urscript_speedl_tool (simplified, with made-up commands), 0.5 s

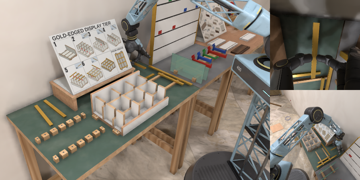R 19 714 1421, 12 99 12, 68 -17 72, 9, tips 0 -19 157, 30 114 166, 0 13 160, -30 111 168. Base. Camera 768, 2 55 84, 100 -3 0

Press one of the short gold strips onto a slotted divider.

speedl(in_tool([-0.003, 0.044, -0.265, -0.05, -0.01, 0.00]), a=5)
rq_move(255)
set_thumb([0.000, 0.010, -0.003])
set_index([0.000, -0.012, 0.007])
set_middle([0.000, -0.011, -0.005])
set_ring([0.000, -0.023, 0.015])
set_base([0.000, 0.000, 0.000])
